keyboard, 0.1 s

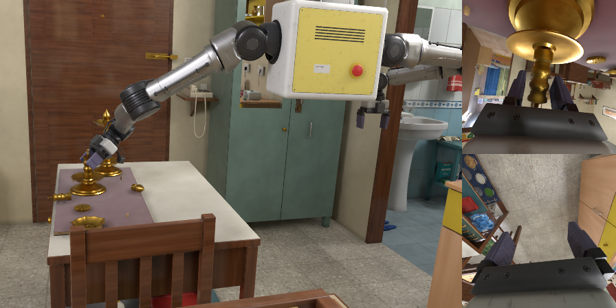R 575 271 1754, 0 100 0, 97 0 25, 94. L -488 440 1570, -58 67 -47, 63 0 -78, 44. Base. Camera 560, 1 23 97, 100 -6 0

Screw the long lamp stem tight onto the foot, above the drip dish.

L> a1 s1 i4 q3 l4
